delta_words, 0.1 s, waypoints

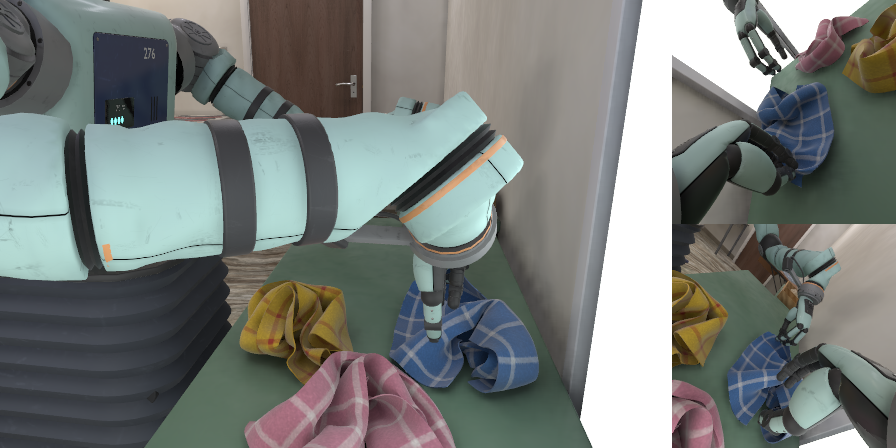R 92 215 424, 4 99 16, 35 -16 92, 39, tips 13 14 104, 18 65 106, 3 66 105. L 128 255 607, 0 100 0, -36 0 93, 0, tips 11 -38 102, 18 -43 103, 2 -47 103. Base. Camera 297, 0 29 96, 100 1 0

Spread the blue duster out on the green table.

R right 6 down 17 away 14 tipaway 2 ccw 3 tipright 1 close 5t500504500i500498499m500499500 L right 0t507476486i498515492m502508496 B500500500
